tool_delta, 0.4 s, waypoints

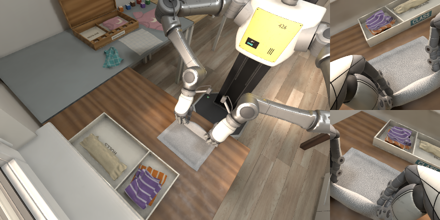R 158 706 423, 31 95 2, -62 22 -75, 2, tips 18 44 133, 25 62 135, 7 63 135, -11 57 131. L 256 706 342, -3 95 31, 62 -22 75, 0, tips 18 -46 133, 25 -61 135, 6 -61 135, -11 -58 132. Base. Camera 774, 5 83 56, 100 -6 0

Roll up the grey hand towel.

R501520497517499504498t501517494i498489496m500493497r500500500 L501481496483500496500t501484494i497511496m500504499r500500500 B500500500
